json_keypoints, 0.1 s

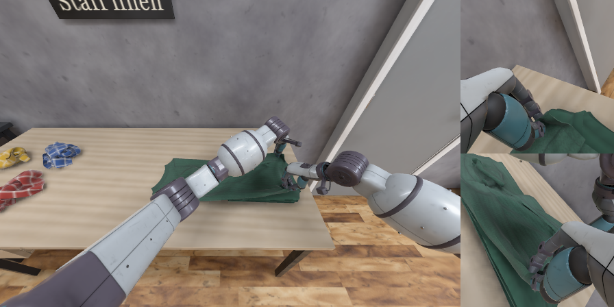R 587 -265 888, 1 0 -100, 83 55 1, 0, tips 24 56 150, 35 69 153, 6 66 152. L 799 -255 886, 1 -1 -100, -88 47 -1, 0, tips 24 -54 150, 29 -74 156, 6 -70 154. Base. Head 0 43. Camera 197 0 1451, 73 0 -68, 0 -100 0
{"right": {"points": [586.2, -265.1, 1008.0, 579.1, -270.1, 887.9, 595.8, -259.1, 888.2], "thumb": [23.6, 55.9, 149.6], "index": [35.4, 69.5, 153.4], "middle": [5.9, 66.3, 152.1]}, "left": {"points": [798.2, -253.8, 1005.8, 790.6, -250.4, 885.6, 808.3, -259.8, 885.9], "thumb": [24.2, -53.5, 150.5], "index": [28.7, -74.0, 155.5], "middle": [6.1, -70.2, 154.3]}, "base": [0.0, 0.0, 0.000], "head": [0.000, 0.750]}

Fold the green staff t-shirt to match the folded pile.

{"right": {"points": [585.7, -266.6, 1006.1, 578.6, -271.6, 886.0, 595.3, -260.6, 886.2], "thumb": [25.9, 81.9, 136.5], "index": [29.4, 48.2, 143.6], "middle": [6.5, 58.6, 148.1]}, "left": {"points": [798.2, -255.3, 1003.8, 790.6, -251.9, 883.7, 808.3, -261.3, 884.0], "thumb": [26.4, -83.4, 135.2], "index": [28.8, -46.3, 143.3], "middle": [6.9, -58.4, 148.0]}, "base": [-0.1, 0.0, 0.000], "head": [0.000, 0.749]}
